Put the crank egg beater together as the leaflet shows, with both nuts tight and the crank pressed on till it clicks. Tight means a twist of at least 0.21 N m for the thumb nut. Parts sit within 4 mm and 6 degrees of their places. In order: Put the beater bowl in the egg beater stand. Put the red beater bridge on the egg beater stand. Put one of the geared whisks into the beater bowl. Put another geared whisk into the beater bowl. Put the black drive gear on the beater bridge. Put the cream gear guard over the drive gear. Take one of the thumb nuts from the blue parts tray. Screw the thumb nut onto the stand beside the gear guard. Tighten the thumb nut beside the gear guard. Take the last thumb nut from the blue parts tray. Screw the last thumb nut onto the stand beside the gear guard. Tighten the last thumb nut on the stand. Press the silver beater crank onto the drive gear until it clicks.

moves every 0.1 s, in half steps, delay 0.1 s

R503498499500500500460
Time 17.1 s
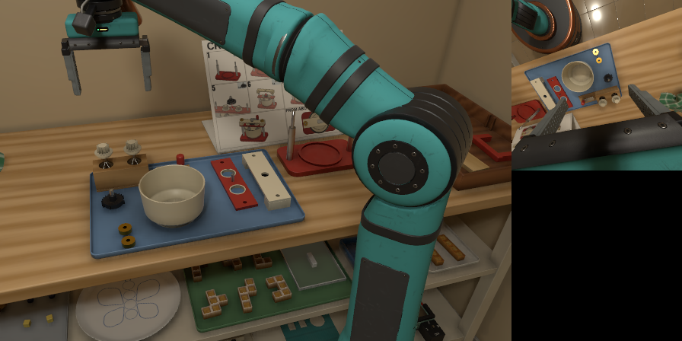C534 R438587436500600500402500478110

R504504497500500500460
R503516499500500500460
R506540501500500500460
R508566502501500498474
R513598506502500496500
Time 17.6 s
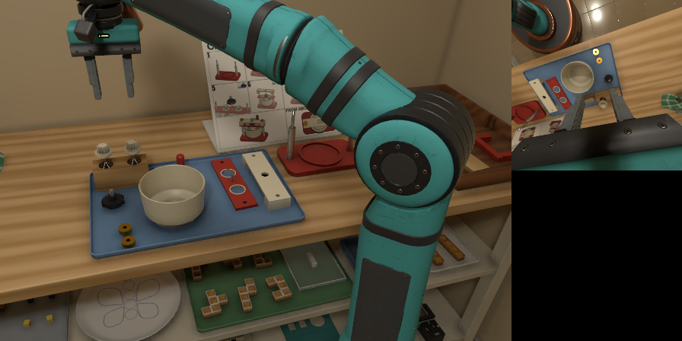C534 R438593437501600500402500478040

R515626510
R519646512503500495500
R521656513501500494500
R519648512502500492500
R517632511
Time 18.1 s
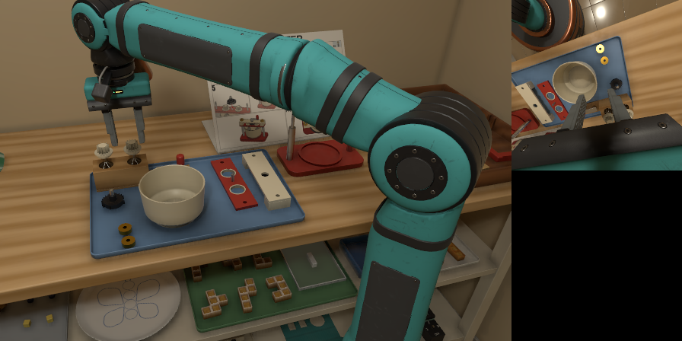C534 R441622439505600500403505478040

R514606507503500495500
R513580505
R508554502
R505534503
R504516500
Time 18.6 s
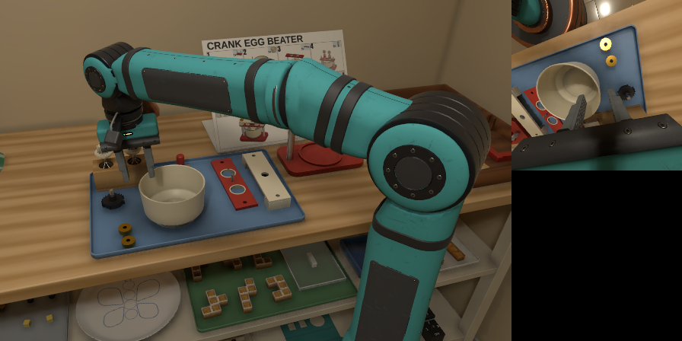C534 R443639440507600501403508478040

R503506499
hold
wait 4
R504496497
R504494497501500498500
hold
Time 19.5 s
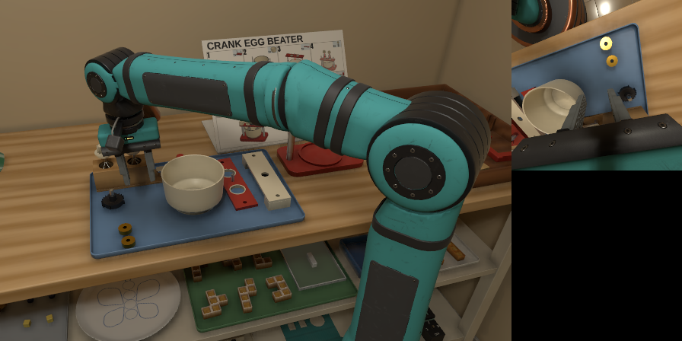C534 R443640440508600502403508478040

hold
hold
R511496505
R519494516
R536494536
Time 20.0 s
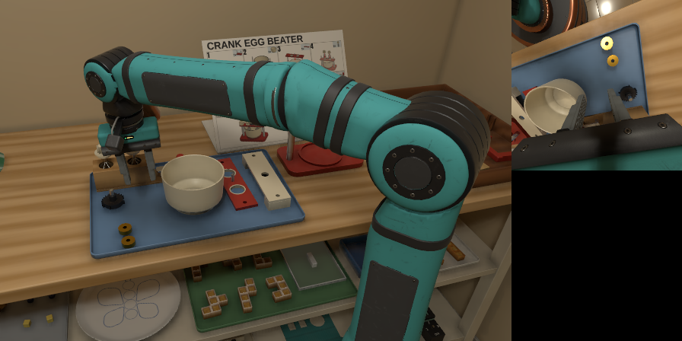C534 R444639441508600502403508478040

R548498551
R551508555
R544518547
R529532531
R516542517
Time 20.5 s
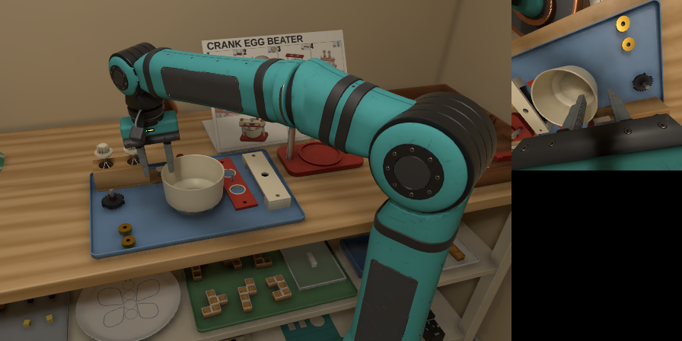C534 R452642451508600502403508478040

R508542506
R504534502
R503522499
R504514497
hold
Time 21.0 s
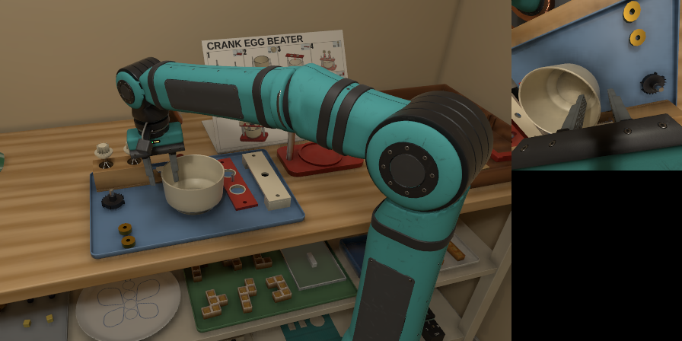C534 R453649452508600502403508478040

hold
hold
R501496498499500502460
hold
hold
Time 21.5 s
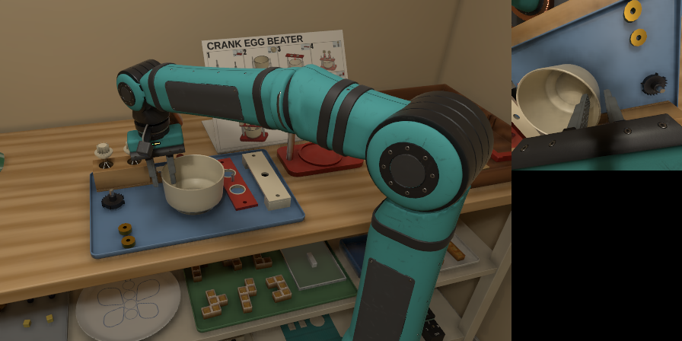C534 R453649452508600501403508478002

hold
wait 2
R506486501
R511470505
R528444516
R546420530501502498500
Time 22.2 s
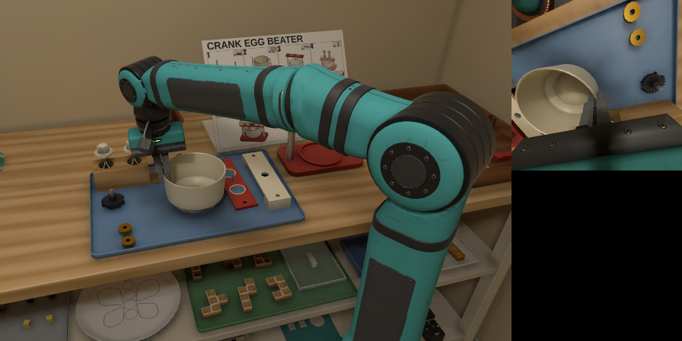C534 R454646453507600501403507478002

R571400547501506498500
R590388561501508498500
R605384571501510498500
R615384578501512498500
R619390580501514498500
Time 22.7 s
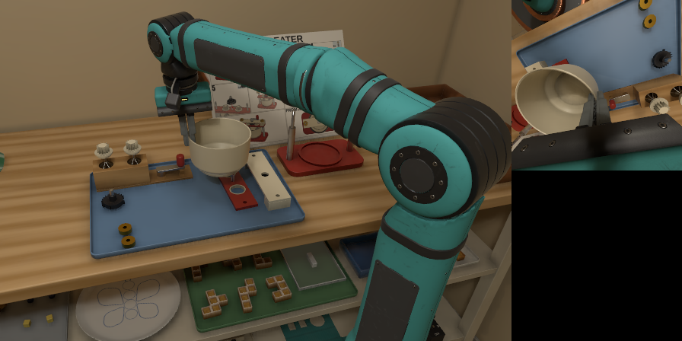C534 R472625465507600501402507483002

R620398581501516498500
R620410581501518498500
R620422581501518498500
R620436581501520498500
R620450581501520498500
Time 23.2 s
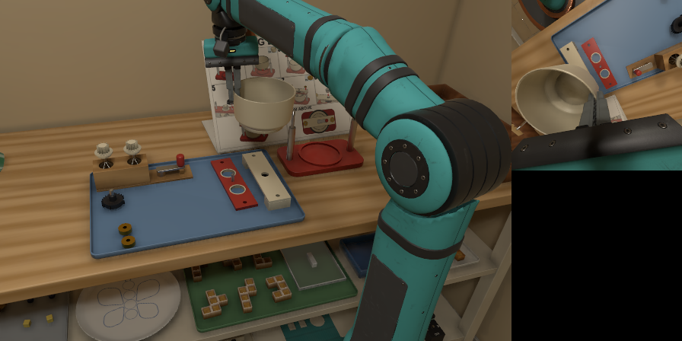C534 R498606483507600500400507497002

R620466583501520498500
R620480583501518498500
R616492581501516498500
R612500576501514498500
R599508566501510498500
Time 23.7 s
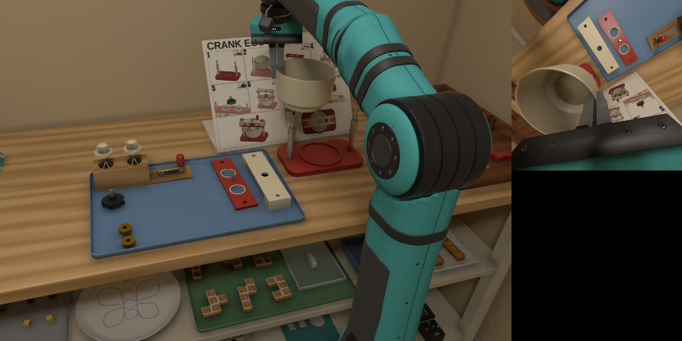C534 R521603500507600499401507509002

R584514556501508498500
R562516540501506498500
R544516529
R527516518
R513512509501502498500
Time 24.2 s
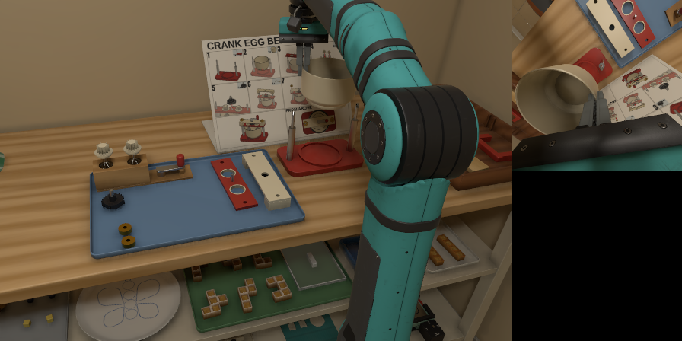C534 R532607507507600499401507512002

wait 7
R499498497
hold
hold
hold
R499512497
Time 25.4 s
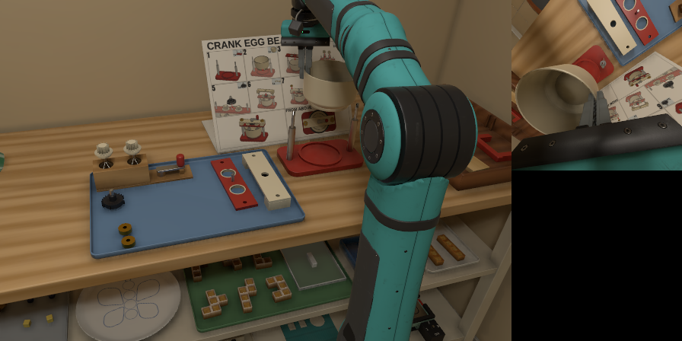C534 R532608507507600499401507513002

R499530497
R499562497
R499586497
R499610497
R499620497
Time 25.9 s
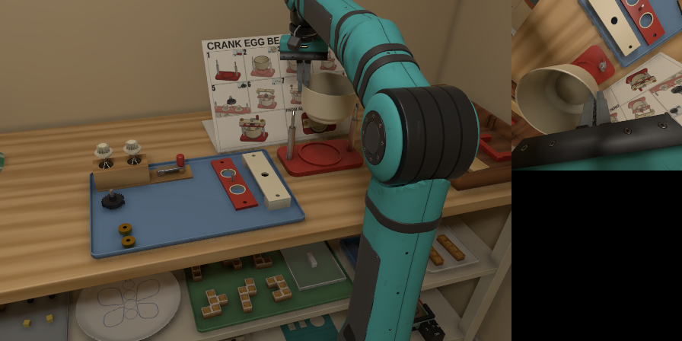C534 R532624507507600499401507513002

R497618496
R497608496
R497586496
R499564497
R501542498
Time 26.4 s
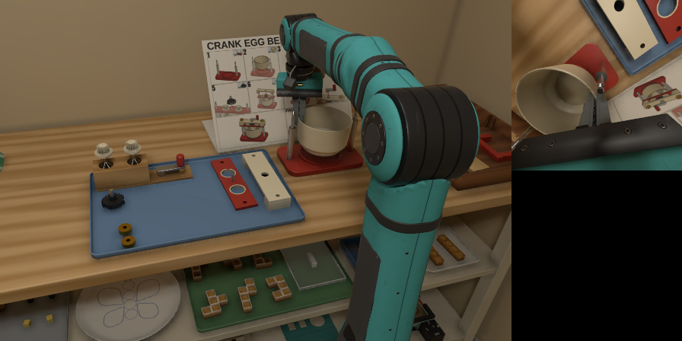C534 R532642507507600499401507513002

R501524498
R501512498
hold
R499500497
hold
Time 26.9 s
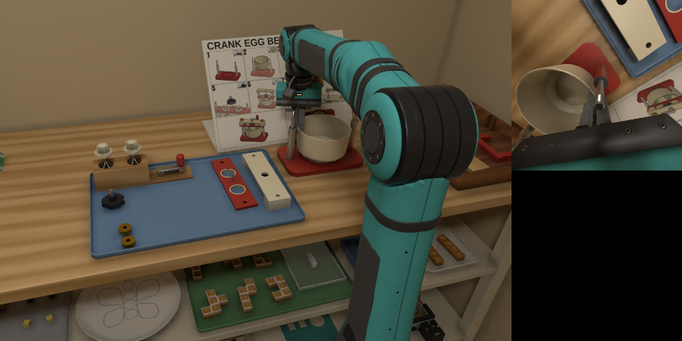C534 R532646507507600499401507513002

hold
hold
R501498498500500500520
hold
hold
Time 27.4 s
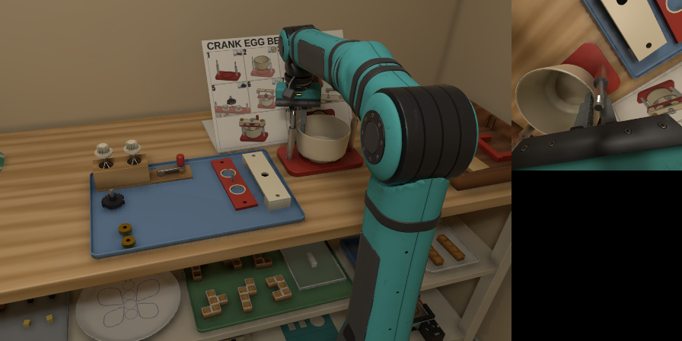C534 R532646507508600499401508513022

hold
R501496498
R501486498
R501472498
R499444497
R497418496
R489392490500504500500
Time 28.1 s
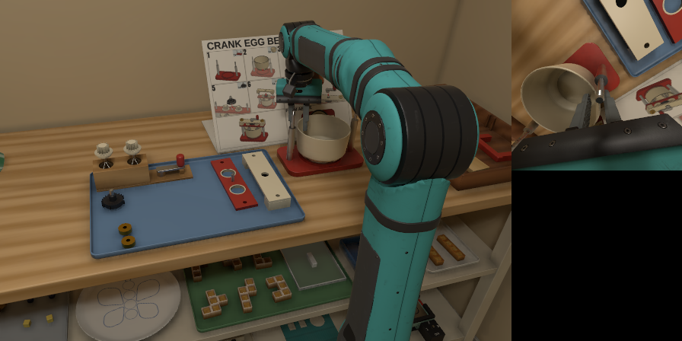C534 R532639507508600499401508513022

R480380481500510500500
R461392467501520503500
R442418451501532503500
R422458434500546504500
R408496420500556504504
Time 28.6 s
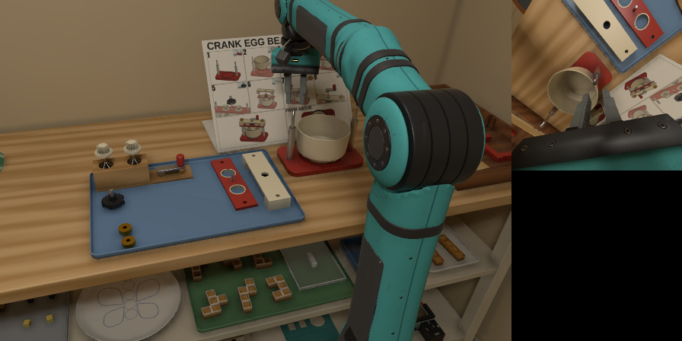C534 R525621502506600499403507525022

R398536413502568505500
R397570412502574505500
R398596413504578506500
R403612417504576506500
R415616428504566504500
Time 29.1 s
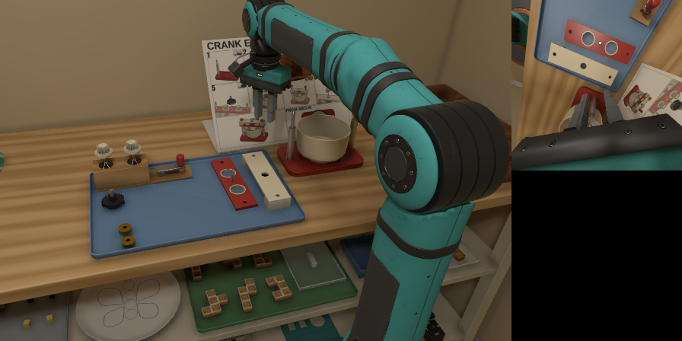C534 R504631485503600498426503568026

R430612440503556504500
R446592455503542504500
R463570468501530503500
R479546478501518503500
R490528488
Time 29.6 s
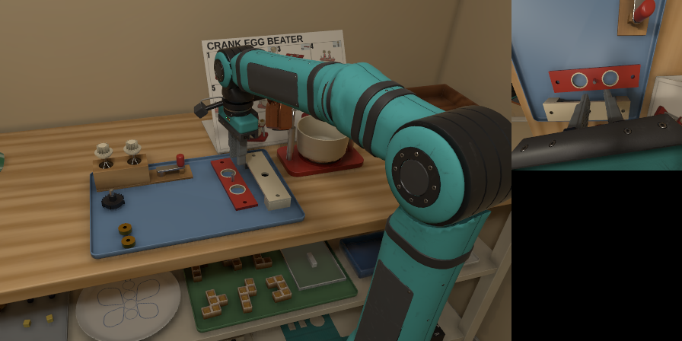C534 R492651475501600500453500588026

R496514494
hold
hold
hold
hold
R501506498
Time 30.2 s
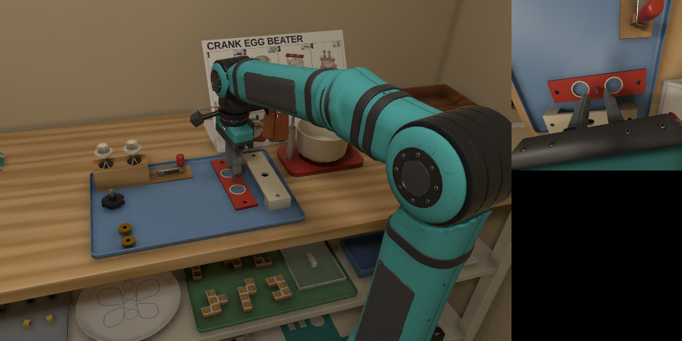C534 R491654474500600500455500589026

R501514498
R498524499500502500500
R496528498
R496530498
R497528496
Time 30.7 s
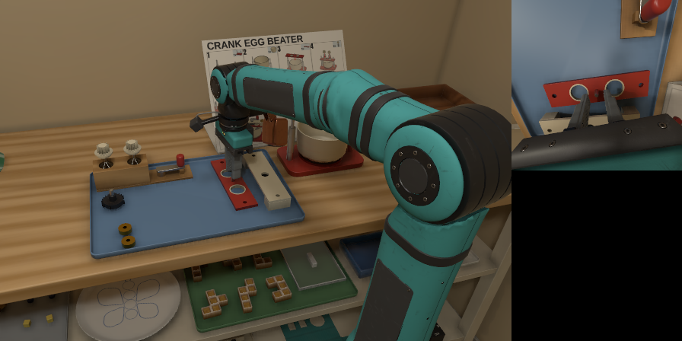C534 R490659474500600500456500590026

R499520497
R501512498
hold
hold
R501500498
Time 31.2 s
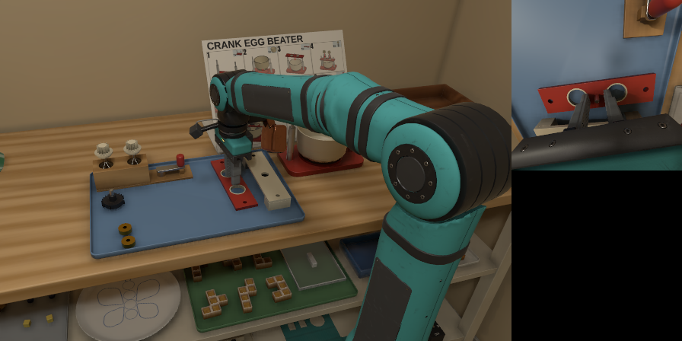C534 R490662474500600500456500590026

R501500498500500500474
hold
hold
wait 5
R501486498
R501470498
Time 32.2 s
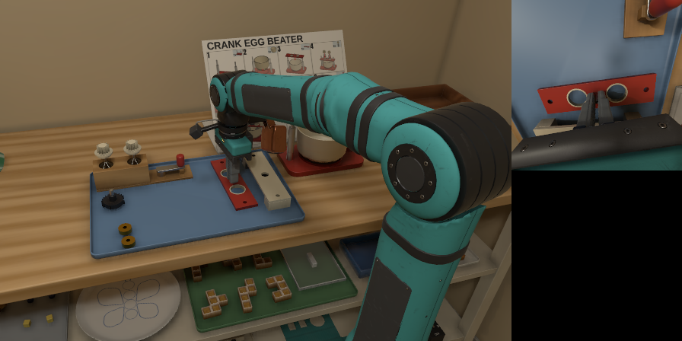C534 R490662474500600500456500590007

R501442498
R504416500
R516388508502492501500
R534370517500482500500
R563362532500466500500
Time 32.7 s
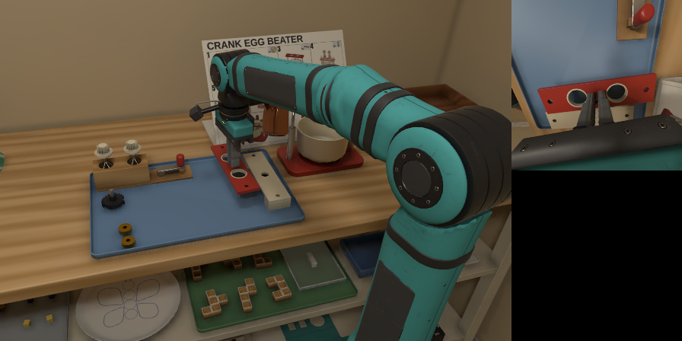C534 R492645475500600500453500588007

R589366545500450500500
R613378559500428500500
R628392567500412500500
R637414571501400498500
R640432573501394498500
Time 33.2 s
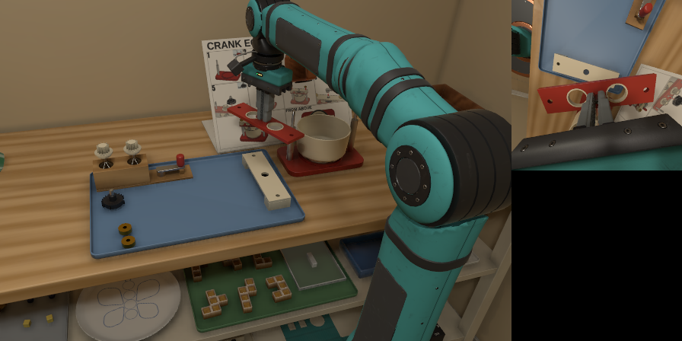C534 R513621487499600499416500555007

R640456573503392499500
R637476571503394499500
R624498565501402498500
R608510557501412498500
R583522544501432498500
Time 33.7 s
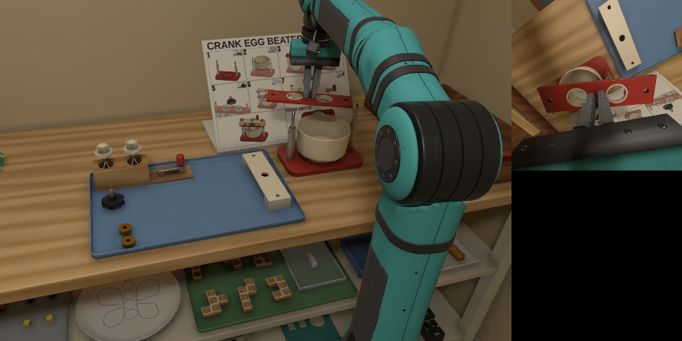C534 R540617501500600500401499486007

R563526532501450498500
R538522517501470498500
R519518507501484498500
R507510504
hold
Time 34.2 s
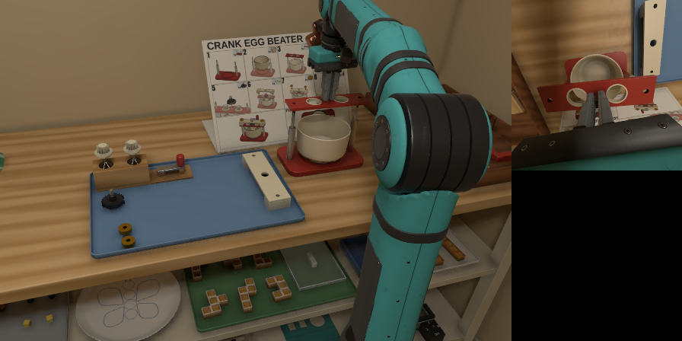C534 R548621505500600500407500463007

hold
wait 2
R499498497500498500500
R499502497500496500500
R499506497
R501508498500496500500
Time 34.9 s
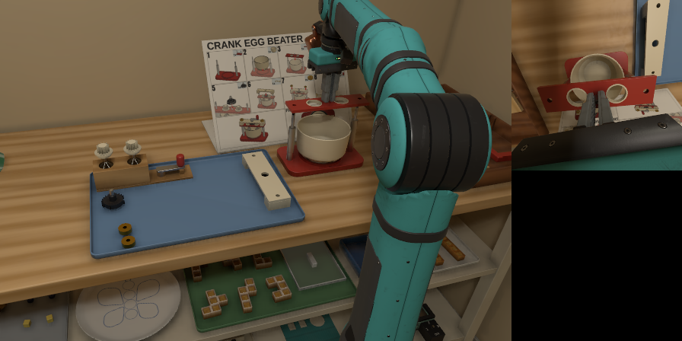C534 R548623505501600500408500461007

R501506498
R501506498
R499504497
R499496497
hold
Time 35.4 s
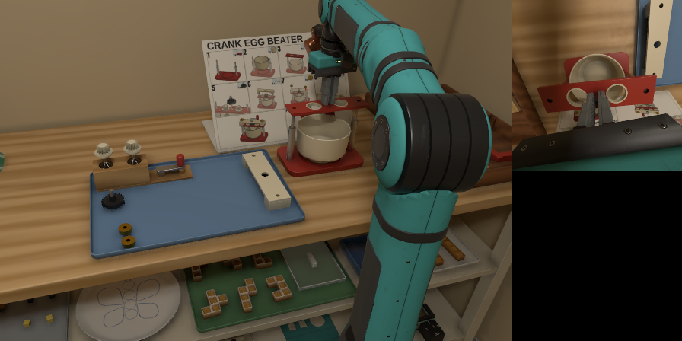C534 R548624505501600500408500460007

hold
hold
R501496498
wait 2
R501494498
R501492498
hold
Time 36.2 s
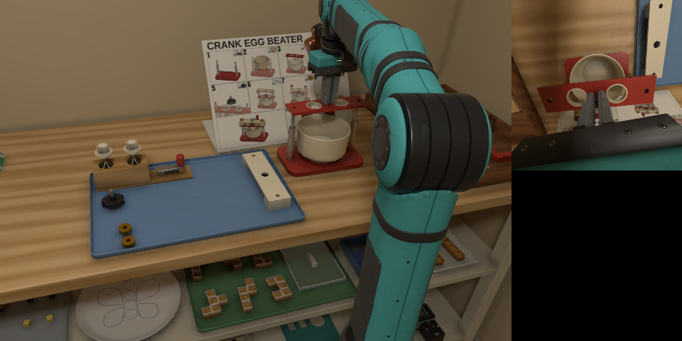C534 R548623505500600500408500461007

R499494497
R499498497
R499502497
R499504497
R499506497
R501506498
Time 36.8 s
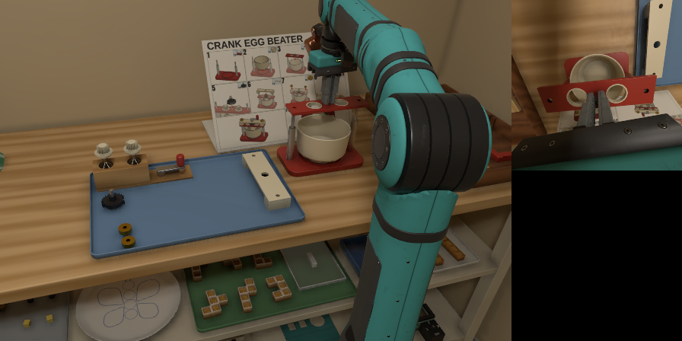C534 R548623505500600500408500460007

R501506498
R500506500
R500506500
R501506498
R499506497
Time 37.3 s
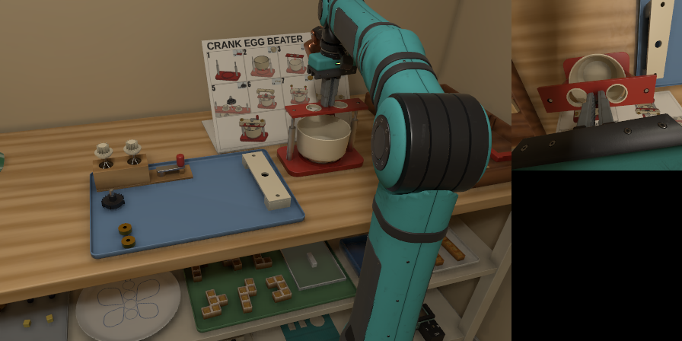C534 R548625505500600500408500461007

R500504496
R499504497
R501502498
hold
hold
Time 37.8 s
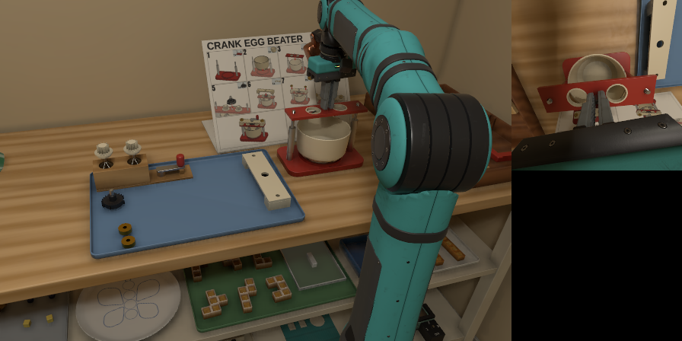C534 R548627505500600500408500461007

hold
R501504498
R501512498
R501522498
R501530498
R501532498
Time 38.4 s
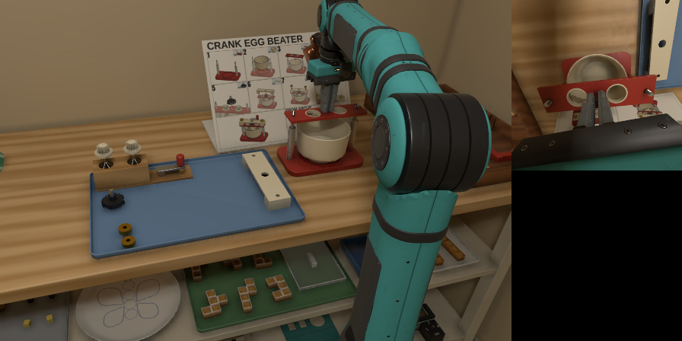C534 R548630505500600500408500460007

R501530498
R501522498
R501514498
hold
hold
